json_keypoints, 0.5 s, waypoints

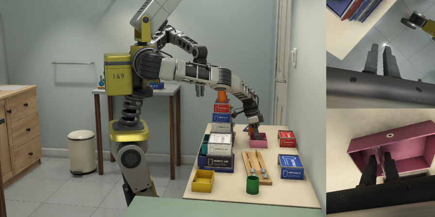R 572 6 33, 24 -8 -97, 34 94 0, 16. L 340 199 221, 1 0 -100, -98 -20 -1, 11. Base. Camera -120 -1643 577, 14 97 -22, 99 -15 -2
{"right": {"points": [543.4, 16.1, 149.4, 565.7, -10.9, 33.2, 577.9, 22.9, 33.2]}, "left": {"points": [339.6, 199.8, 341.0, 325.0, 196.1, 220.9, 355.9, 202.4, 221.1]}, "base": [0.0, 0.0, 0.000]}

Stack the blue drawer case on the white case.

{"right": {"points": [545.1, -3.2, 191.1, 562.6, -31.2, 74.4, 578.6, 0.9, 74.6]}}
